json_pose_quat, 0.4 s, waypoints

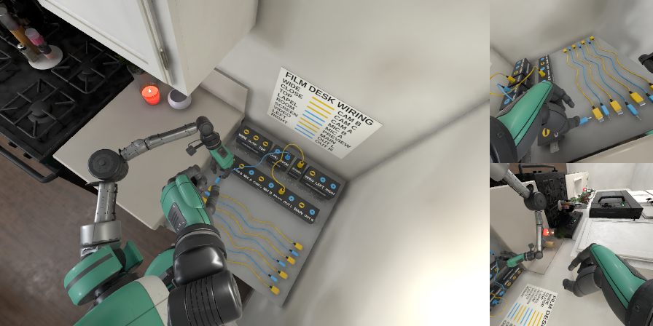R 407 135 583, 70 24 -67, -32 95 1, 10, tips 15 29 125, 15 65 125, 6 44 74, -10 40 66, -21 39 60. L 534 272 87, -28 -9 -96, -33 94 1, 10, tips 15 -29 125, 15 -65 125, 7 -43 74, -10 -41 66, -22 -39 60. Base. Camera 355 17 1028, 29 22 -93, 77 -63 8
{"right": {"position": [0.407, 0.135, 0.583], "rotation": [0.401, -0.148, 0.902, 0.070], "gripper": 0.010, "thumb": [0.015, 0.029, 0.125], "index": [0.015, 0.065, 0.125], "middle": [0.006, 0.044, 0.074], "ring": [-0.010, 0.040, 0.066], "little": [-0.021, 0.039, 0.060]}, "left": {"position": [0.534, 0.272, 0.087], "rotation": [0.146, 0.165, -0.975, 0.022], "gripper": 0.010, "thumb": [0.015, -0.029, 0.125], "index": [0.015, -0.065, 0.125], "middle": [0.007, -0.043, 0.074], "ring": [-0.010, -0.041, 0.066], "little": [-0.022, -0.039, 0.060]}, "base": [0.000, 0.000, 0.000]}

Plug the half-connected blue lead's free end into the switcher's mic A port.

{"right": {"position": [0.406, 0.134, 0.583], "index": [0.014, 0.064, 0.125], "middle": [0.006, 0.044, 0.073]}, "left": {"position": [0.531, 0.276, 0.014], "rotation": [0.173, 0.160, -0.971, 0.025], "little": [-0.021, -0.039, 0.060]}}
